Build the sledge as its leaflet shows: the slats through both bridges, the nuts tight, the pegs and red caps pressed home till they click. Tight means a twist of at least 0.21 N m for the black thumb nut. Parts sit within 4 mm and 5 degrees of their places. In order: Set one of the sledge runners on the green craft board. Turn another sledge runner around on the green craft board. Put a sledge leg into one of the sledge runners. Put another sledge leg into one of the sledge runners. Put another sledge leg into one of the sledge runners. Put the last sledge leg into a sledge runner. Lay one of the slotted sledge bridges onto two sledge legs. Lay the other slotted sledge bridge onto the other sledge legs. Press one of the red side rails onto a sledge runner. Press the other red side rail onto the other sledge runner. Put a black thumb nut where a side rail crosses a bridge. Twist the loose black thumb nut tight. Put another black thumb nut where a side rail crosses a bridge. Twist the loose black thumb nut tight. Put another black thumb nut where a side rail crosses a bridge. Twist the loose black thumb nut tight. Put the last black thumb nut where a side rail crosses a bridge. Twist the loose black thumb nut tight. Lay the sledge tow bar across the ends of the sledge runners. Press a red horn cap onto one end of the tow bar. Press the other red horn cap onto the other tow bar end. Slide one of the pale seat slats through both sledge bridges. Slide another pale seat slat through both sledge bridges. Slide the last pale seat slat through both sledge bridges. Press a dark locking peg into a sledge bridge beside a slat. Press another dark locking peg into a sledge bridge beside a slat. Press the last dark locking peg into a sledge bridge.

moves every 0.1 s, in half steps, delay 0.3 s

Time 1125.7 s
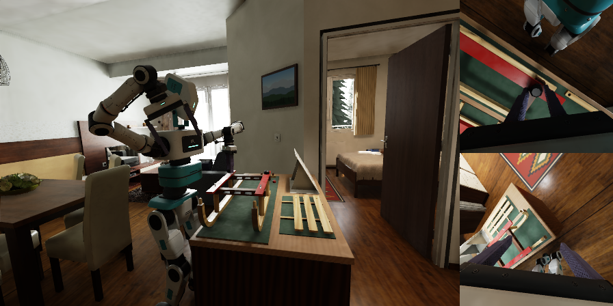C508 R456516448537591518417542463128e371492463 L497578591500600500449500586041e516507663

hold
L500500500500500500460
hold
hold
hold
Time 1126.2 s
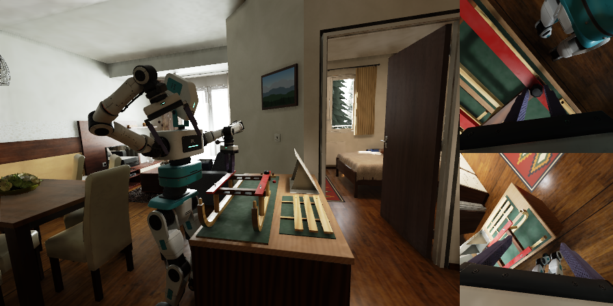C508 R456517448537591518417542463128e371492463 L497578591500600500433500574041e516506663

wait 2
L500500500500502500500
L500500500500524500500
L500500500500550500500
L500500500500576500500
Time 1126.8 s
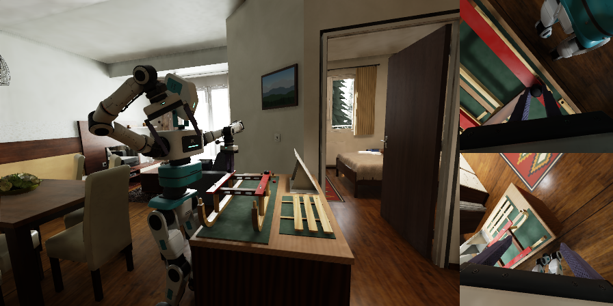C508 R456516448537591518417542463128e371492463 L497578591500600500433500574030e516506663

L500500500500598500500e503508499
L500500500500606500500
L500500500500608500500
L499500502500608500500
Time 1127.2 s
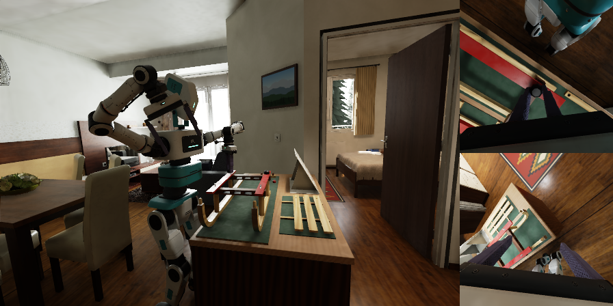C508 R456517448537591518417542463128e371492463 L497578591500600500463500593030e516508663

L499500502500608500500e502508501
L499500502500610500500
L501500503500610500500
L501500503500608500500
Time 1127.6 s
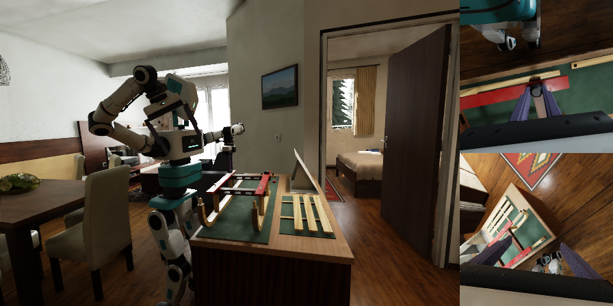C508 R456517448537591518417542463128e371492463 L497578590500600500543500591030e517511663

L501500504500608500500e499506502
L501500504500610500500
L501500503500608500500
L501500503500608500500
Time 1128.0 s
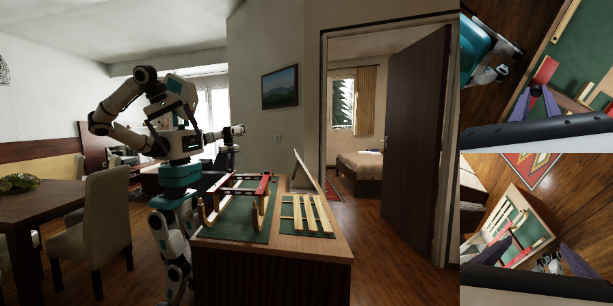C508 R456517448537591518417542463128e371492463 L496579590500600500596500529030e518513662

L503500503500608500500
L503500503500608500500e500506500
L501500503500608500500
L502500501500610500500
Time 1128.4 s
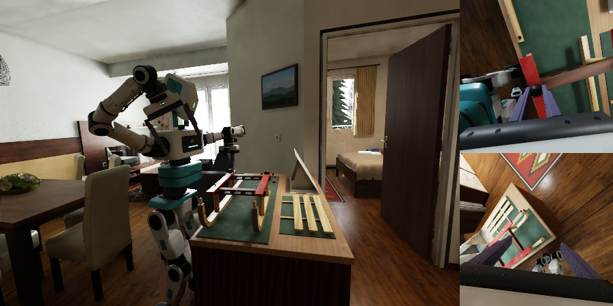C508 R456517448537591518417542463128e371492463 L496579590500600500586500449030e518516662

L504498501500610500500
L502498501500608500500e502506501
L502498501500608500500
L503498499500608500500
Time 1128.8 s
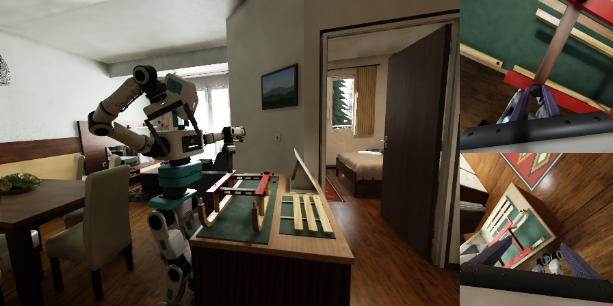C508 R456517448537591518417542463128e371492463 L496579591499600500510500400030e519519662

L503498499500608500500e503508499
L501500498498610499500
L501500498498608499500
L501498496500594500500e503504499
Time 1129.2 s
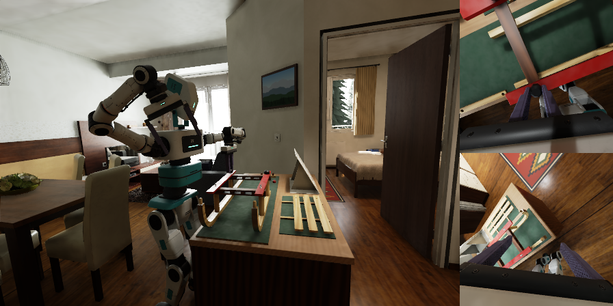C508 R456516448537591518417542463128e371492463 L496579591499600500441500419030e519520662

L499498496500574500500
L499498497500544500500
L499498497500518500500
hold
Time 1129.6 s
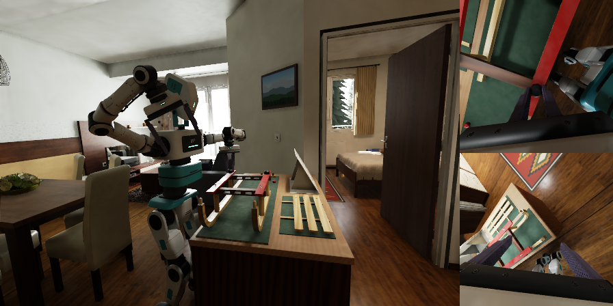C508 R456517448537591518417542463128e371492463 L497579591499600500401499484030e519522662

hold
L499498497500498500511
hold
hold
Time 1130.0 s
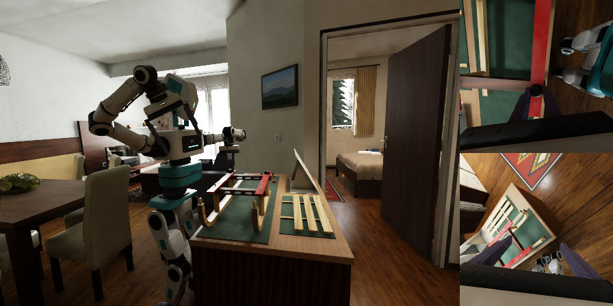C508 R456516448537591518417542463128e371492463 L497579591500600500400500505030e519523662

hold
hold
hold
L500502500500490500500
L500502500500464500500
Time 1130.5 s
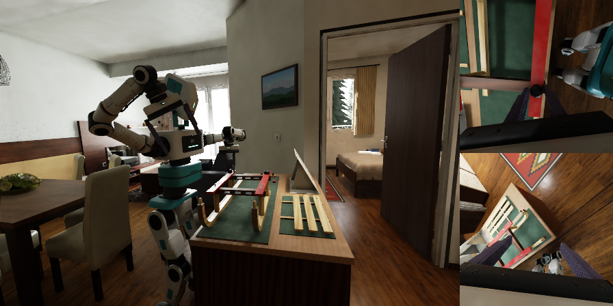C508 R456517448537591518417542463128e371492463 L497578590500600500400500504041e519522661

L500500500500436500500
L500500500500412500500e497486501
L498500499500398500500
L500498500500392500500
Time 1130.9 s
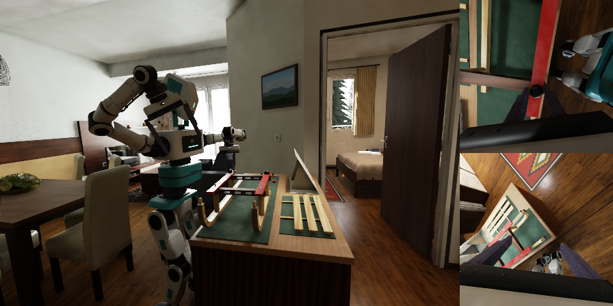C508 R456517448537591518417542463128e371492463 L497579591500600500400500492041e519522661

L500500500500392500500
L500500500500392500500
L500500500500390500500e497486501
L500500500500390500500
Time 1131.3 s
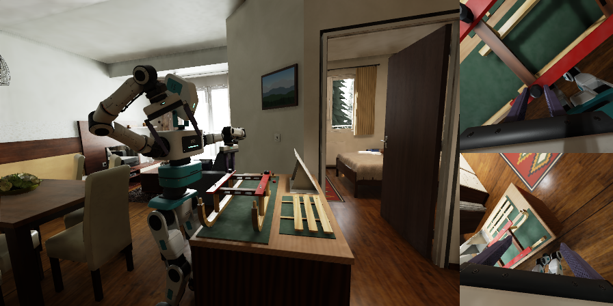C508 R456516448537591518417542463128e371493463 L497578591500600500432500427041e519520662

L500500500500392500500
L500500500500392500500
L500500500500392500500e497486501
L500500500500392500500
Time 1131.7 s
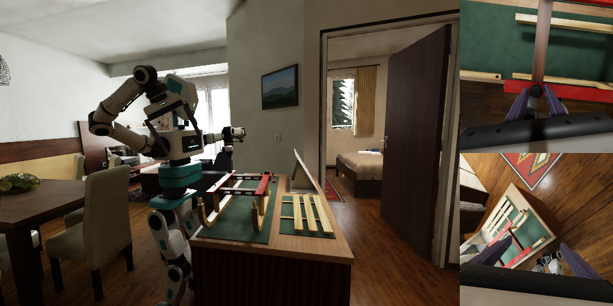C508 R456517448537591518417542463128e371493463 L497578591500600500519500402041e519518662

L500500500500392500500
L500500500500390500500
L500500500500390500500e497486503
L500500500500392500500
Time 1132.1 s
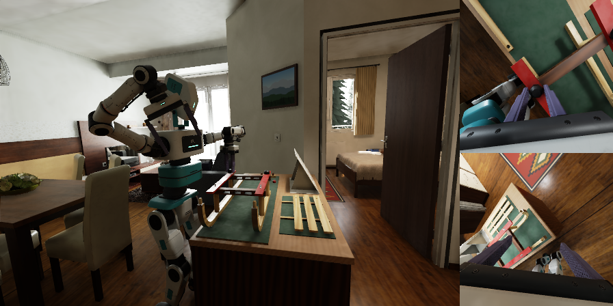C508 R456517448537591518417542463128e371492463 L497578591500600500585500447041e518515662

L500498500500392500500
L500500500500392500500
L500500500501392498500e497486501
L500500500501392498500
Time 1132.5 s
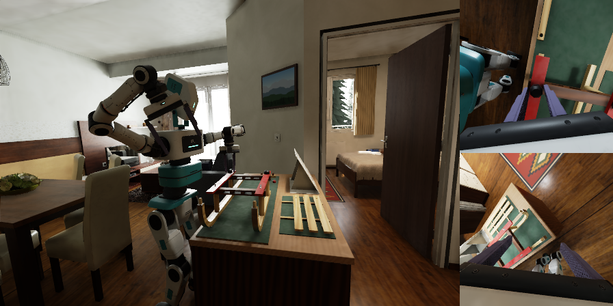C508 R456517448537591518417542463128e371492463 L497579591500600500596500528041e518513663

L498500499500392500500e496482501
L498500499500390500500
L500500500500390500500
L500500500500392500500
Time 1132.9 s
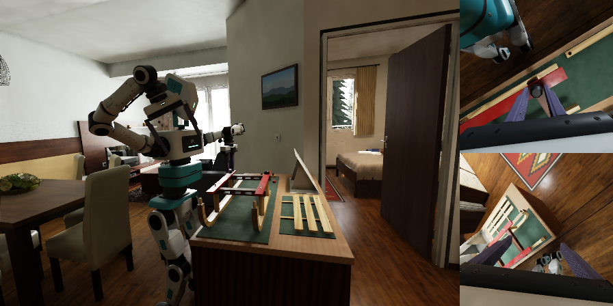C508 R456517448537591518417542463128e371492463 L497578591500600500553500585041e517511663

L500500500500400500500
L500500500500416500500e494482498
L500500500502440501500
L500498500500470500500
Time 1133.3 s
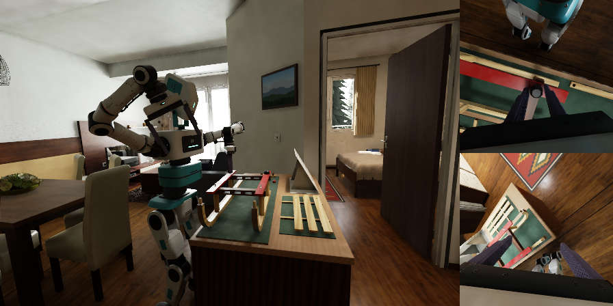C508 R456517448537591518417542463128e371492463 L497579591500600500473500596041e516508663

hold
hold
hold
L500500500500500500460
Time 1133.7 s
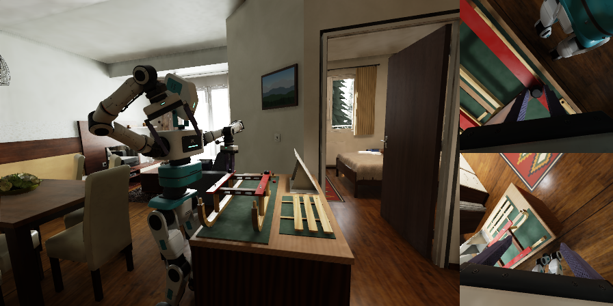C508 R456517448537591518417542463128e371492463 L497578590500600500433500574041e516505663

hold
hold
hold
hold
hold
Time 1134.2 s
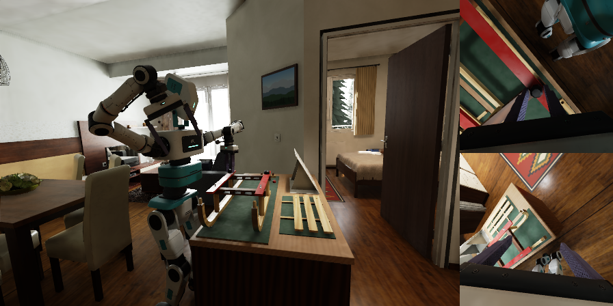C508 R456516448537591518417542463128e371492463 L497578591500600500432500574040e516506663

L500500500500510500500
L500500500500536500500
L500500500500564500500
L500500500500588500500
